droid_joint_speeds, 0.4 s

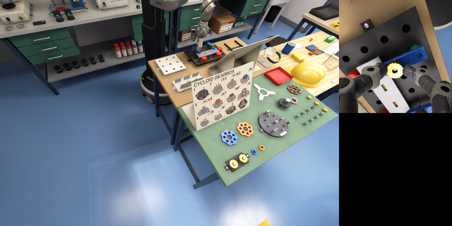R joints -42 59 -57 133 72 54 143, 428 -67 908, 0 0 -100, -55 83 0, 25, tips 0 -26 175, 30 107 171, 0 22 178, -30 95 176. Torso joints 892. Base. Camera 852 -1098 1588, -29 45 -84, 81 59 4

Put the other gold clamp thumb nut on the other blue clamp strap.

[0.01, -0.02, 0.02, 0.00, -0.01, -0.03, -0.17, 0.92, 0.000, -0.038, 0.012, 0.000, -0.003, 0.003, 0.000, 0.058, 0.022, 0.000, 0.000, 0.000, 0.000, 0.000, 0.000, 0.000]
